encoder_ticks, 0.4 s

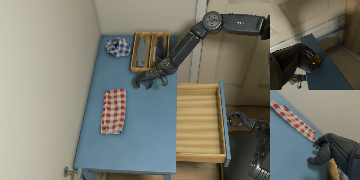R joints 88 20 -123 66 -138 36 -92, 706 -128 835, 21 0 -98, 98 -1 21, 39, tips 12 13 105, 18 65 106, 3 65 105, -11 66 102, -23 68 92. L joints 25 30 -116 109 -67 -67 26, 255 -8 704, 93 0 -37, 0 100 0, 11, tips 13 -28 104, 17 -52 105, 4 -51 103, -11 -48 102, -23 -51 92. Torso joints 696. Base. Camera 560 887 2154, 12 -60 -79, -99 -9 -8
3054,2274,653,2799,478,2460,997,39,12,13,105,18,65,106,3,65,105,-11,66,102,-23,68,92,2336,2394,727,3292,1283,1289,2340,11,13,-28,104,17,-52,105,4,-51,103,-11,-48,102,-23,-51,92,696,0,0,2048

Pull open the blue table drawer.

3053,2273,653,2798,477,2460,998,39,12,13,105,18,65,106,3,66,105,-11,66,102,-23,68,92,2292,2398,742,3292,1253,1288,2329,0,20,-47,97,17,-39,101,4,-48,102,-11,-49,102,-23,-51,92,696,0,0,2048
